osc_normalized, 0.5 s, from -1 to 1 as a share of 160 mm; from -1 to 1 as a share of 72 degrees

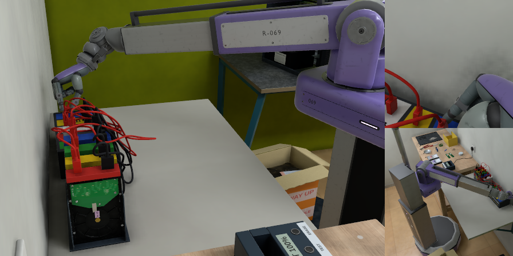R 532 -592 106, 23 42 -88, 95 -30 11, 0, tips 14 35 122, 16 60 122, 7 33 71, -8 29 64, -17 30 57. Base. Camera 914 566 604, -52 -74 -43, -82 57 2

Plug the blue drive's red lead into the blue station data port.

[0.003, -0.003, 0.004, 0.018, 0.008, 0.000, 0.99, 0.007, 0.042, -0.026, 0.013, -0.043, -0.025, 0.000, 0.000, -0.007, 0.000, 0.000, 0.000, 0.000, 0.000, 0.000, 0.000, 0.000, 0.000]
